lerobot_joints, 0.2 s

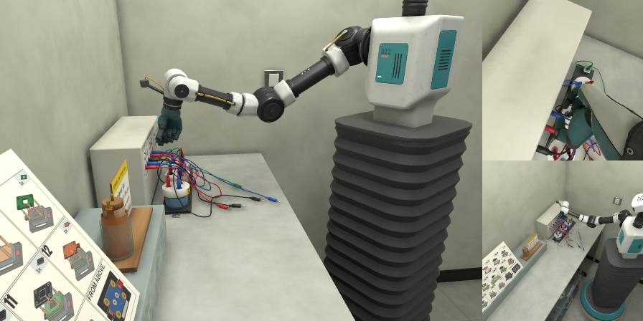R joints 45 27 62 8 -98 116, 571 -508 177, 51 26 -82, -46 -73 -51, 11, tips 17 29 107, 17 66 108, 7 44 69, -10 40 61, -22 41 54. Torso joints 452. Base. Camera 1017 562 512, -56 -76 -33, -80 59 0
{"j1.pos": 44.9, "j2.pos": 27.3, "j3.pos": 61.8, "j4.pos": 8.5, "j5.pos": -98.1, "j6.pos": 116.0, "grip.pos": 11, "thumb_x.pos": 16.5, "thumb_y.pos": 29.2, "thumb_z.pos": 106.8, "index_x.pos": 17.4, "index_y.pos": 65.6, "index_z.pos": 107.9, "middle_x.pos": 6.7, "middle_y.pos": 44.4, "middle_z.pos": 68.9, "ring_x.pos": -9.8, "ring_y.pos": 39.9, "ring_z.pos": 60.8, "little_x.pos": -22.2, "little_y.pos": 40.7, "little_z.pos": 54.2, "t1.pos": 452.1, "forward.pos": 0.0, "left.pos": 0.0, "turn_left.pos": 0.0}

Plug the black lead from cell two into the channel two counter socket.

{"j1.pos": 42.1, "j2.pos": 32.6, "j3.pos": 71.7, "j4.pos": 18.5, "j5.pos": -105.8, "j6.pos": 107.8, "grip.pos": 14, "thumb_x.pos": 17.2, "thumb_y.pos": 27.5, "thumb_z.pos": 106.2, "index_x.pos": 17.4, "index_y.pos": 66.6, "index_z.pos": 107.9, "middle_x.pos": 5.8, "middle_y.pos": 44.0, "middle_z.pos": 73.2, "ring_x.pos": -9.9, "ring_y.pos": 40.4, "ring_z.pos": 63.0, "little_x.pos": -21.2, "little_y.pos": 38.7, "little_z.pos": 58.2, "t1.pos": 452.2, "forward.pos": 0.1, "left.pos": -0.1, "turn_left.pos": 0.0}
